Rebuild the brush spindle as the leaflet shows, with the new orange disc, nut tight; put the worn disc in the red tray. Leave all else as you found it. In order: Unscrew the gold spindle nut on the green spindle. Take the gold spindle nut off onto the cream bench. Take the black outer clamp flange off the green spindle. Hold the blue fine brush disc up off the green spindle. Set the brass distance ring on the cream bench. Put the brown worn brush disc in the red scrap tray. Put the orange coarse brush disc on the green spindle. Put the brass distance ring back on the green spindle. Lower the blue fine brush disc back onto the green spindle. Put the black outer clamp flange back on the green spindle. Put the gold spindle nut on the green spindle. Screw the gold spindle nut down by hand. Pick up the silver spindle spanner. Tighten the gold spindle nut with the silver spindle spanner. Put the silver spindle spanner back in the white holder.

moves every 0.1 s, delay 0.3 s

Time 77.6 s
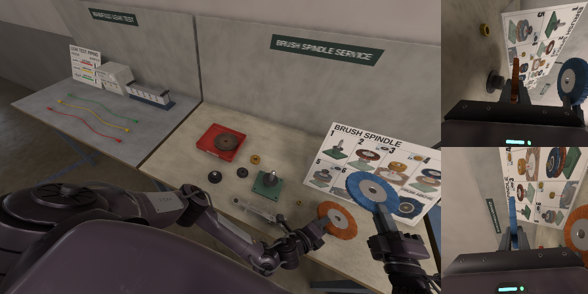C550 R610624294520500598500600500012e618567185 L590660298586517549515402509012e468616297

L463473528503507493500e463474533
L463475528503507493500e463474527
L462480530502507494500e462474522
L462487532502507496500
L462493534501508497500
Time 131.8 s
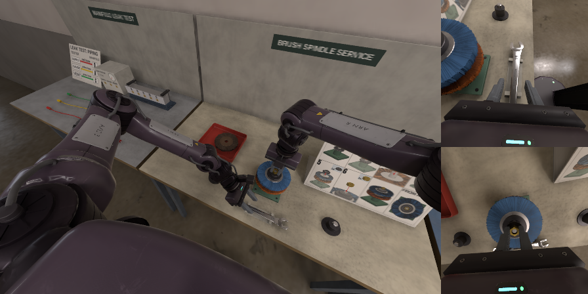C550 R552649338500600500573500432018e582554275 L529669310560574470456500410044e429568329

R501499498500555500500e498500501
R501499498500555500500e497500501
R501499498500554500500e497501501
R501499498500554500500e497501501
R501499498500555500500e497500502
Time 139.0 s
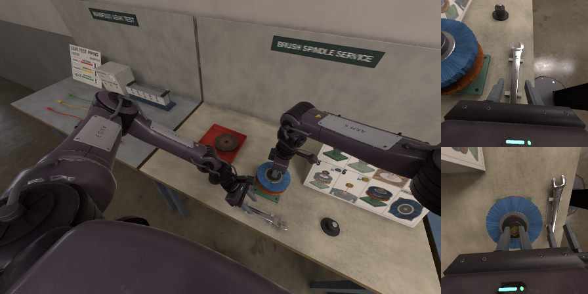C550 R552650338500600500441500419018e582555275 L529670310560574470456500410044e429569329

R501499498500535500500
R501499498500528500500e497501502
R501499498500526500500e497499502
R501499498500528500500
R501499498500531500500
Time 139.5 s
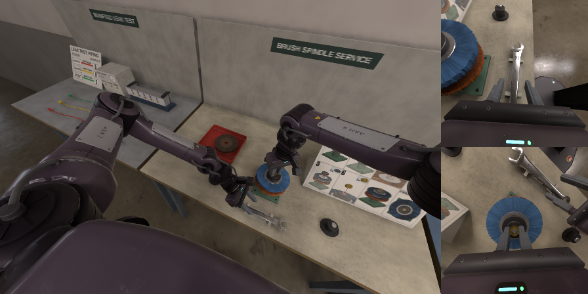C550 R552651338500600500401500487018e582555275 L529671309560574470456500410044e430569329

R501499498500530500500
R501499498500526500500
R501499498500517500500
hold
hold
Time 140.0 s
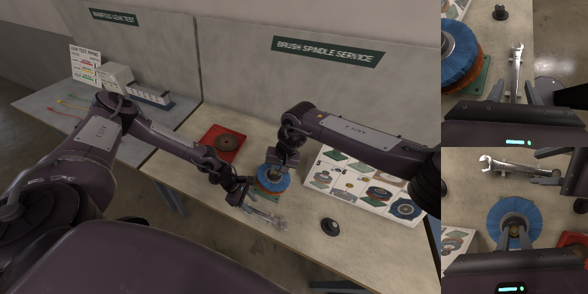C550 R552651337500600500405500532020e583557274 L529670309560574470456500410044e429569328

R501499498500501500515 L502502498
R501499498500501500512 L503504498
L504508497
L505512497
L506515496
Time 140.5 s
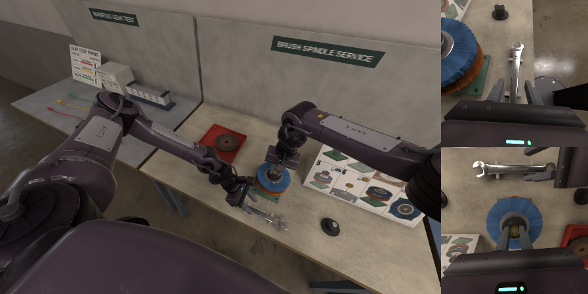C550 R552651337500600500407500537020e583558274 L530671309560574470456500410044e430570329

L506514496501501500500
R499496499 L504510497
R499492498e497492502 L503506498500500500460
R500485498e499485502 L501502498500500500460
R502480497501499499518e502482499 L500500498501500500460
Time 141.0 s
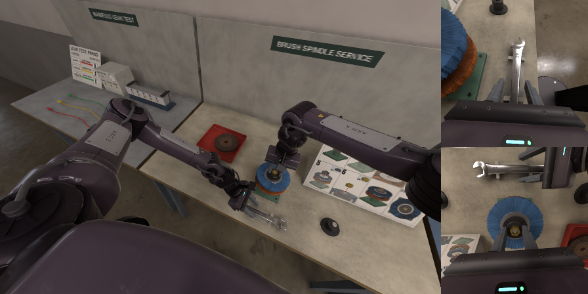C550 R552650338500600500407500538032e582558274 L532678308560574470455500411044e435574328

R506479494503496499500e510484494 L500499499
R511483490504494498500e516487490 L500499499500500500460
R518487486506491497500 L501499499500500500472
R522491482508488496500
R525493480510486495500
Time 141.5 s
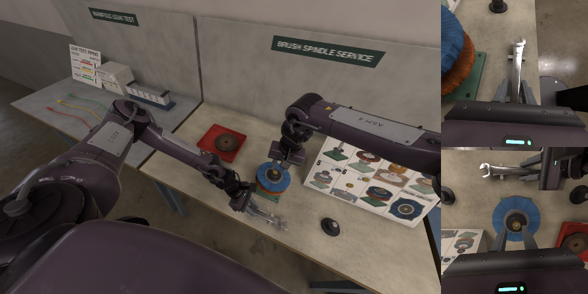C550 R555640335502600505405501531040e587548271 L533679308560574470455500410019e435575328

R525494479510485494500
R525494479510485494500 L500497498
R525494479510485494500e527493467 L500493498
R525495479510486494500e525494465 L500487499
R525494479510486495500e524497461 L500480499499499500500
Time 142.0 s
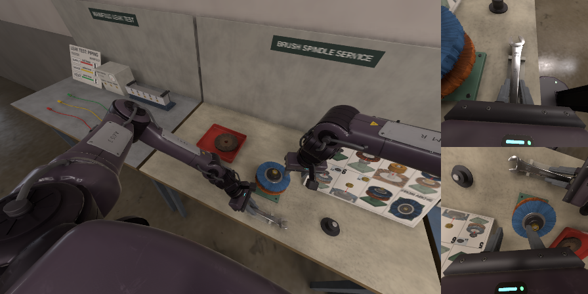C550 R567637326508597523401507508050e605544256 L532678308560574471456500410019e435574329

R525494479509486494500 L501472498499495500500
R525494480510486494500 L502465496500492499500
R524495480510486494500 L502458495500488499500
R524494479510486494500 L502455494500484500500
R523494480510487493500 L502460494500482500500
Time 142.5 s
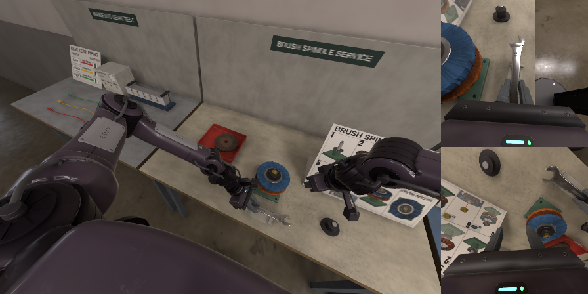C550 R581634315510590543403518483050e618542232 L533666308562574475462500408019e429569329

R522495482510489494500 L502470495500482499500
R516496487507491495500e502516457 L502482497500482499500e498499499
R510498492504494497500 L502491498500481500500e503501502
R504499497 L501497498500481500500e507506502
R500499500501499499500 L500499498500482499500
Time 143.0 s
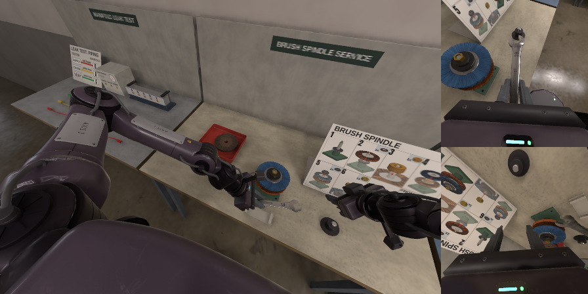C550 R593632307508580560412533467050e623550204 L534648306567574497494501400019e421564328

R499499500 L499499497500482499500
L499499497500481500500
L499499496500481500500
L499499496500481500500
L499499497500482500500
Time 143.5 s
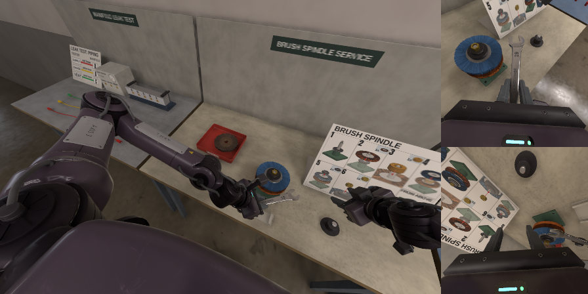C550 R594632306507579561413535465050e623551199 L535648305564574520530500405019e426569328

L499500497500482500500
L499500496500481500500
L499499496501481499500
L498498497501482499500
L497499498500483500500
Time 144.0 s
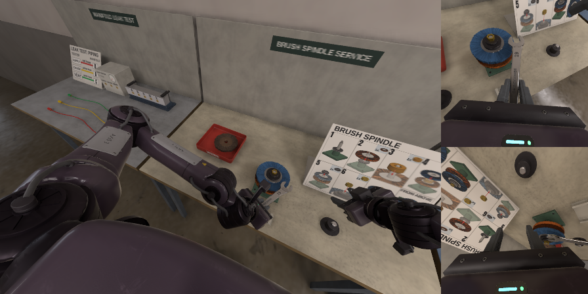C550 R594632306507579561413535465050e623551200 L535648303552575541562500421019e436583326

L496502500500486501500
L497504503501489500500
L499504506501494500500
L500505509500498500500
L500504507
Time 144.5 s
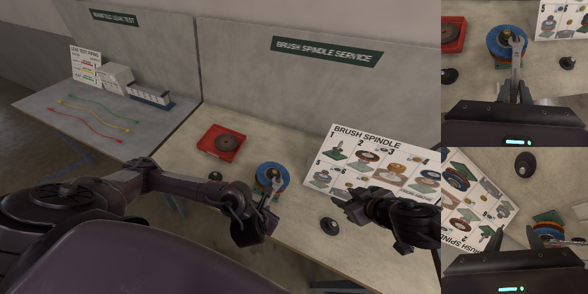C550 R594631306507579561413535465050e623551200 L534649304539574555582500442019e438610309

L499502504
L498501501
hold
hold
hold
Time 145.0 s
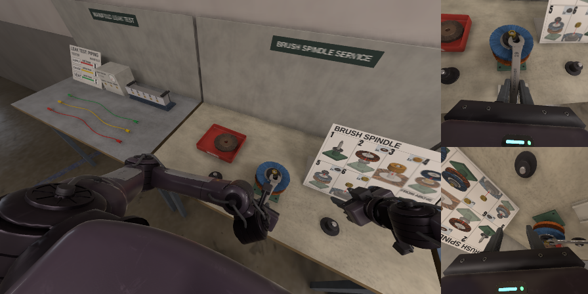C550 R594632306507579561413535465050e623551200 L535651307537575555583500444019e438607311

hold
hold
R497499500
R496499500
R497499500
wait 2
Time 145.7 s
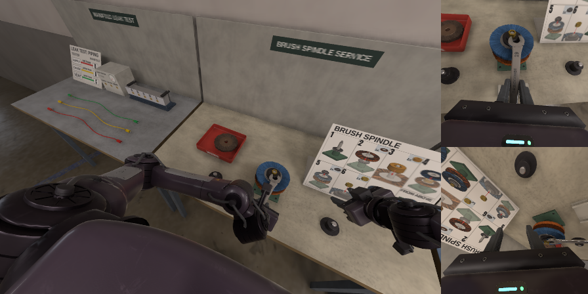C550 R594632306507579561413535465050e623551200 L535651307537575555583500444019e438607312

L498499500
L497499501
L497498502
L496498503
L498499504
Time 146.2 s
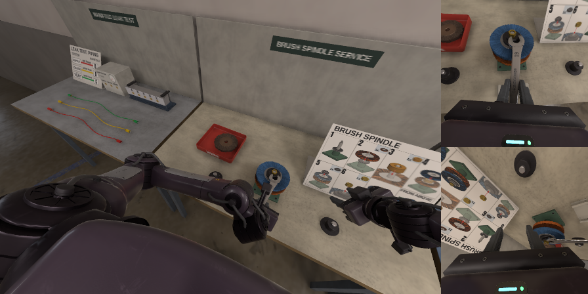C550 R594632306507579561413535465050e623551200 L534651307537575555583500444019e438606312

L500499503501499499500
L504499500501497499500
L506499498501495500500
L508499496500492500500
L510499496500491500500
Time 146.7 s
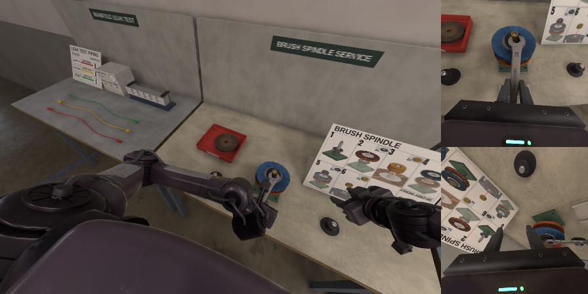C550 R594632306507579561413535465050e623551200 L535651309537574556584500446019e439606312

L510499498500491500500
L508499499500492499500
L505499502500495499500
L501498505
R498499499500500500500 L499498506
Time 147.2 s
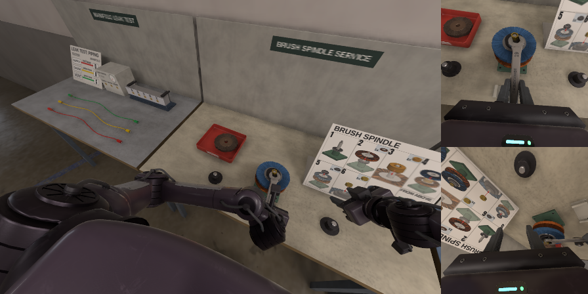C550 R594632306507579561413535465050e623551201 L540651308526574562592500462019e446616302

R498499499 L499499506
L499499504
L499499503
hold
hold
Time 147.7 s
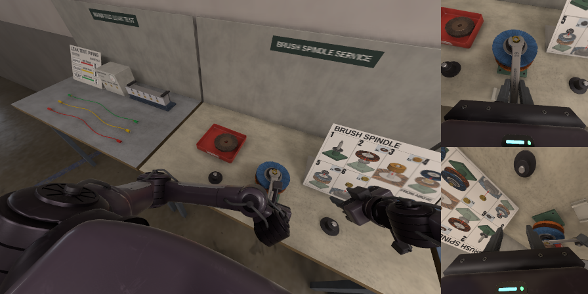C550 R594632306507579561413535465050e623551201 L541651310526574562592500462019e447616303

hold
hold
L496499501500503500500
L493498502500506499500
L489498505501511499500
L485499507501516500500
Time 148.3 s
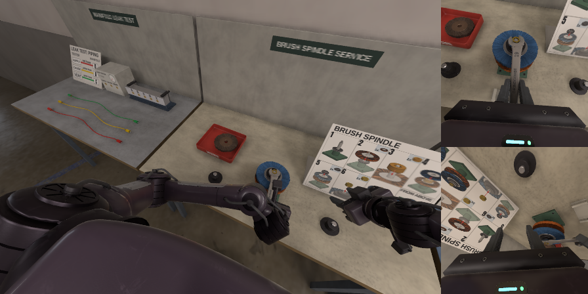C550 R594632306507579561413535465050e623551201 L540651311526574562592500460019e445615303

L483500510501519500500e479437550
L482500511501519500500e476423551
L482500513500520501500e471426535
L483500514500520501500e468438519
L484500516500520500500
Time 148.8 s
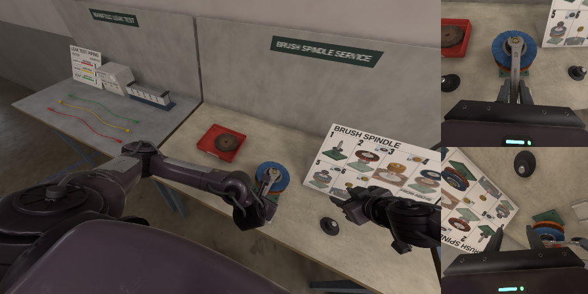C550 R594632306507579561413535465050e623551201 L534651315542574552578500437019e435592322

L485500517501520500500
L486499519501520500500
L487499520501520500500
L489499520501520500500
L491499521502520500500
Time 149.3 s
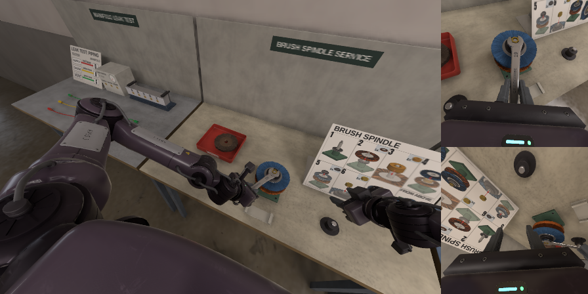C550 R594632306507579561413535465050e623551201 L527651322558574533550499414019e417569326

L492499522502520500500
L494499523502520500500
L495499524502520500500
L497499524501520500500
L499499524501520500500
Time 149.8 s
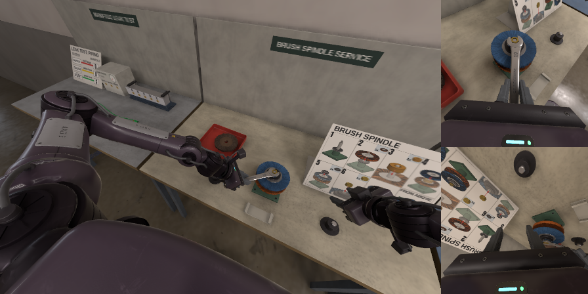C550 R594632306507579561413535465050e623551201 L523651332566574510516499401019e410563323

L500499524502520500500
L502499525502521500500
L504500525502521500500
L506500523502520500500
L507500522502519500500
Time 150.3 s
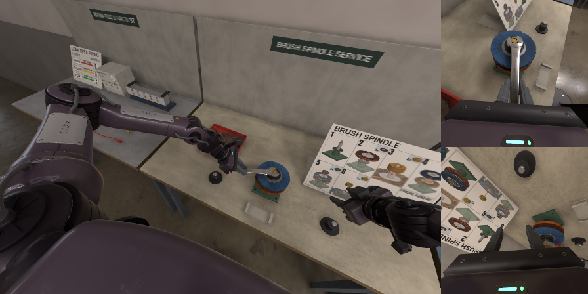C550 R594632306507579561413535465050e624551201 L522651343566574486481498402019e416561326

L508500520503518499500
L508500518503516499500
L507500515502513499500
L507500513502511499500
L506499511502509499500
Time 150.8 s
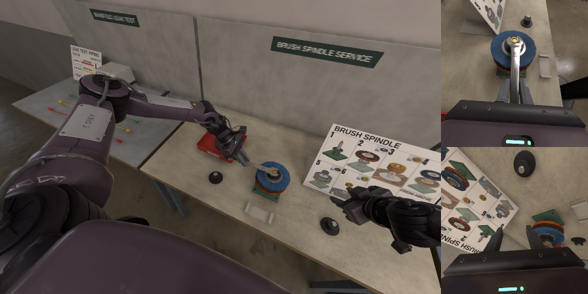C550 R594632306507579561413535465050e624551201 L525651351558574466451499413019e432559332

L505499509503506499500
L505499509503504499500
hold
hold
hold
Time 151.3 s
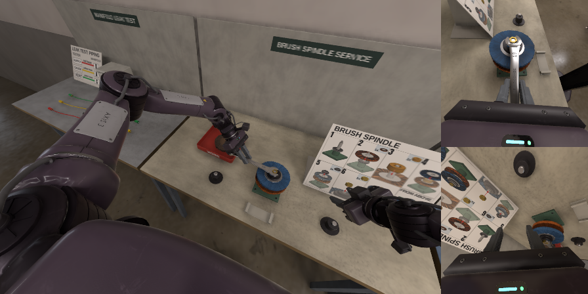C550 R594632307507579561413535465050e624551202 L527651354554574460443498418020e440558334

L504499508503501498500
L503499507503499498500
L502499504503497499500
L499499500503495499500
L496497499502495499500
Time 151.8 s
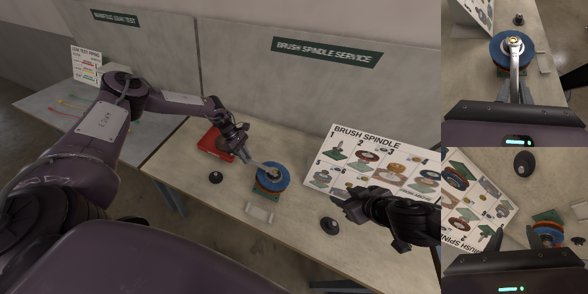C550 R594632307507579561413535465050e624551202 L526651354555574461444498417020e439559333

L492495498501495499500
L488492497
L487490495
L492492485500499500500
L499495473
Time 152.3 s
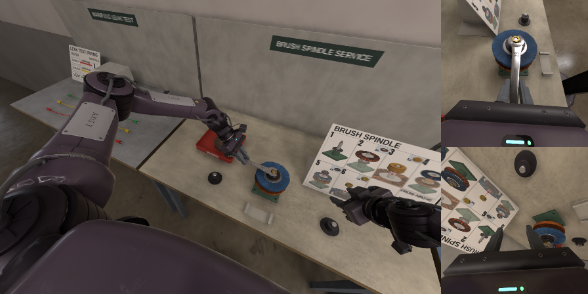C550 R593632306507579561413535465050e623551200 L523650351558574468451500413019e429557330

Re501499504 L507497462e492499498
Re500499504 L512498453499499499500e494501498
L514499448
L514499448500499499500
L512502451500499500500
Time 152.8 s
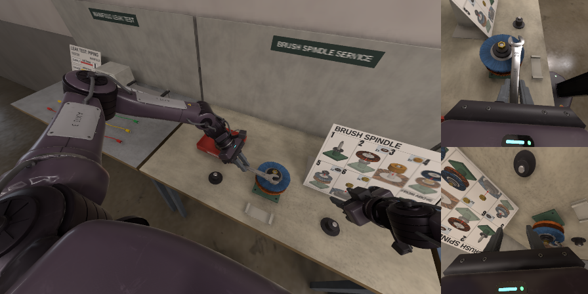C550 R594632306507579561413535465050e623551200 L524648336559574469453500412019e423556328

L511507455499499500500
L509517465
L506528476
L502539487
L500545495e517523501
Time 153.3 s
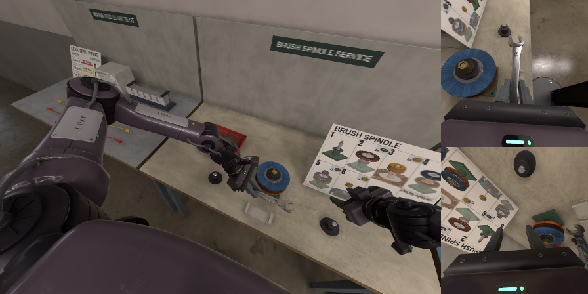C550 R594632306507579561413535465050e623551200 L532654310559574469454500411019e424561329

L498541499e516521500
L498533500e513518499
L498524500e509513499
L499515499
L499508499
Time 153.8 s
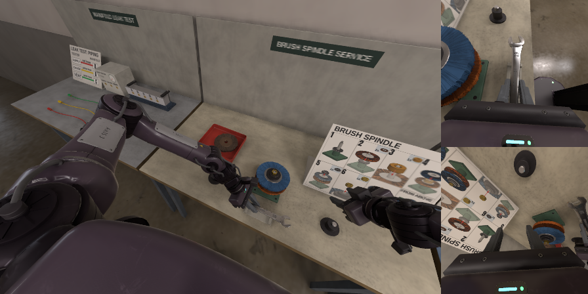C550 R594632306507579561413535465050e623551200 L532673308559574469454499411019e432573329

L498505499
hold
hold
L499500500501499500523
hold
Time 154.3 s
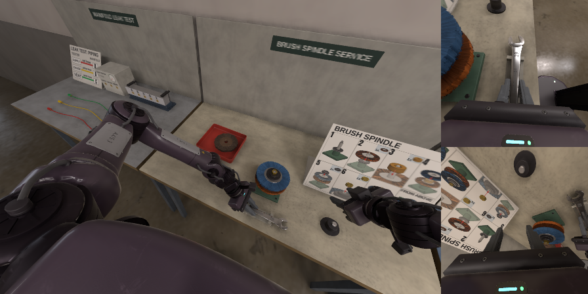C550 R594632306507579561413535465050e623551200 L532679308560574469454500411019e434575329

L499500500500500500500
hold
L499499499
L499498499
L498495500
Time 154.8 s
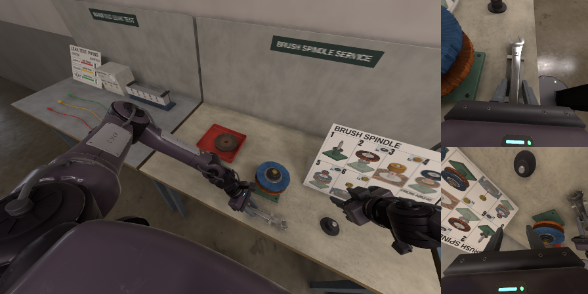C550 R594632306507579561413535465050e623551200 L532679308560574470455500411042e434576329

L496490501
L493483502
L490476502500499500538
L484471504500497500500
L477469505500494500500
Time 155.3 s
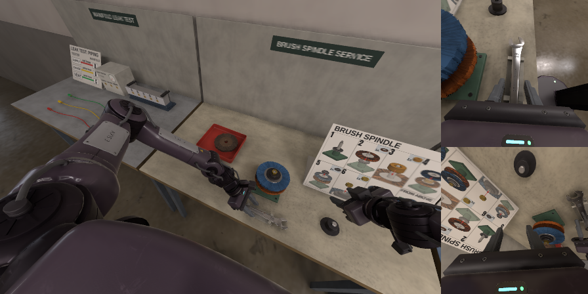C550 R594632306507579561413535465050e623551200 L531674309560574470455500411042e431573329

L470467507500491500500
L464466508500490500500
L461465509500489499500
L461466509500488500500
L462467509499488500500
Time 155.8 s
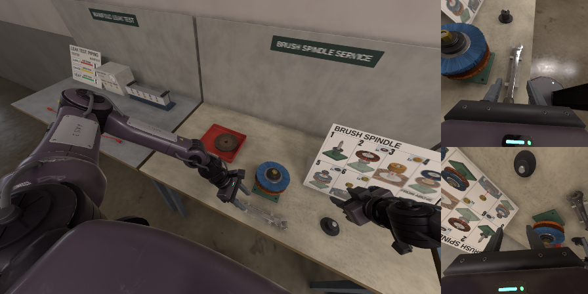C550 R594632306507579561413535465050e623551200 L517657313563574478467500406067e411563323

L465469508499489500500
L474477506500491500500
L484486503500495500500
L492493501500498500500
hold
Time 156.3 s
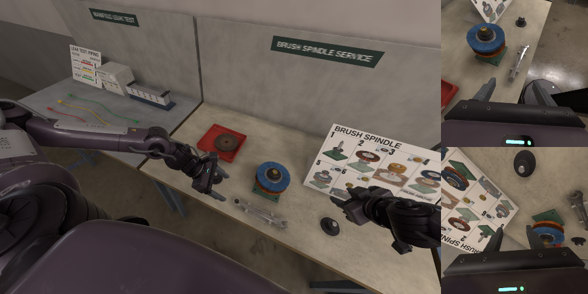C550 R594631306507579561413535465050e624551201 L499641318567574492487500401080e387557302

L500500500
hold
hold
hold
hold
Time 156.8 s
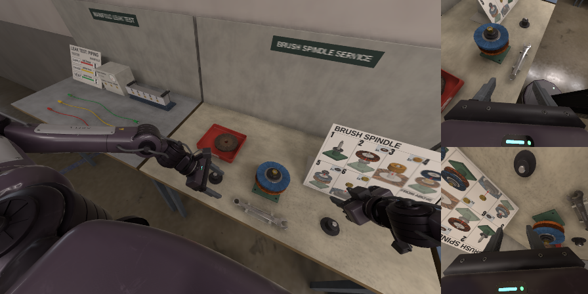C550 R594632306507579561413535465050e623551200 L497639318567574493489500401080e385557299

hold
hold
hold
hold
hold
